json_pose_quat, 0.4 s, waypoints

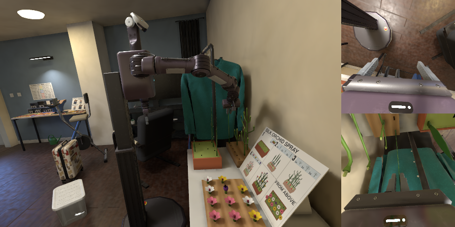R 653 7 293, 13 60 -79, -98 22 0, 10. L 46 365 209, 0 0 -100, 0 100 0, 110. Base. Camera 101 -1103 614, 11 97 -24, 99 -14 -10
{"right": {"position": [0.653, 0.007, 0.293], "rotation": [0.253, -0.591, 0.739, 0.203], "gripper": 0.010}, "left": {"position": [0.046, 0.365, 0.209], "rotation": [0.001, 0.000, -1.000, 0.001], "gripper": 0.110}, "base": [0.000, 0.000, 0.000]}

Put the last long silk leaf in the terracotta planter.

{"right": {"position": [0.653, 0.007, 0.298], "rotation": [0.254, -0.591, 0.738, 0.204], "gripper": 0.000}, "left": {"position": [0.047, 0.364, 0.210]}, "base": [0.000, 0.001, 0.001]}
